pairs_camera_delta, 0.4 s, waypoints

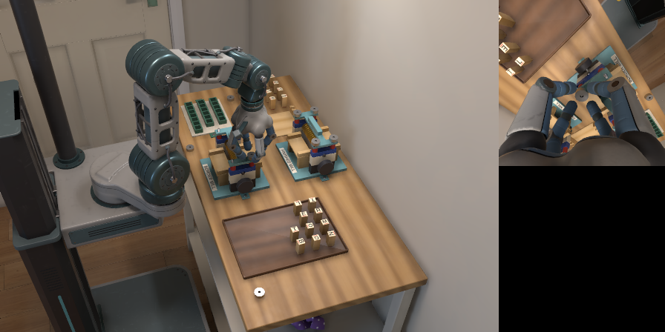R 6 -40 1517, 0 74 68, -38 -63 68, 33, tips 0 -26 158, 26 0 157, 0 26 157, -26 0 157. Base. Camera 1141, 0 -74 -68

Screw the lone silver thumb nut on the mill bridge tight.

position x=+0 y=+4 z=+3 rotation rx=+0.1 ry=-40.6 rz=-37.8 grip=-6 thumb thumb_x=+0 thumb_y=+5 thumb_z=+0 index index_x=-5 index_y=+0 index_z=+0 middle middle_x=+0 middle_y=-4 middle_z=+0 ring ring_x=+5 ring_y=+0 ring_z=+0 | base forward=+0 left=+0 turn_left=+0.0
